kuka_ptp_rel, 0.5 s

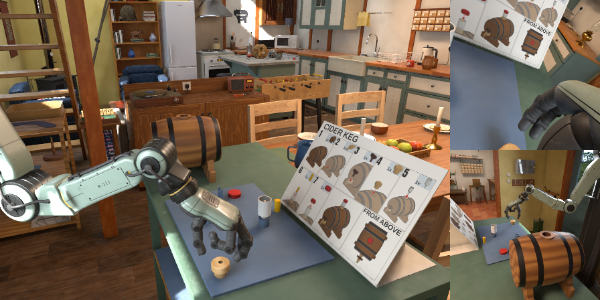R joints 36 16 99 2 -79 -2, 577 -329 79, 0 1 -100, 83 -55 0, 63, tips 20 15 149, 30 97 150, 8 97 150, -13 49 79. Torso joints 748. Camera 316 -917 569, 40 84 -36, 90 -43 -1

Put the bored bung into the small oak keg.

PTP_REL {A1 0.05, A2 -0.55, A3 -1.74, A4 0.04, A5 2.30, A6 -0.13}
GRIP(53.3)
SET_thumb({thumb_x 0.1, thumb_y 9.3, thumb_z -0.2})
SET_index({index_x 0.0, index_y -3.6, index_z 0.0})
SET_middle({middle_x 0.0, middle_y -4.2, middle_z 0.0})
SET_ring({ring_x 0.0, ring_y 0.5, ring_z -1.8})
